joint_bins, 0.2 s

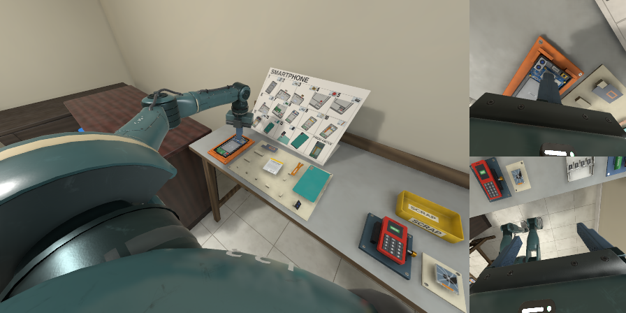R joints 113 77 -81 119 -69 114 -133, 331 -340 259, 0 0 -100, 0 -100 0, 110. L joints 77 52 -81 61 84 -85 33, 550 441 27, 0 0 -100, 42 -91 0, 0. Torso joints 350. Base. Camera 91 56 460, 54 49 -68, 67 -74 0

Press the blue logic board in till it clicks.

128 128 128 128 128 128 128 255 127 127 128 127 128 129 128 0 128 128 128 128
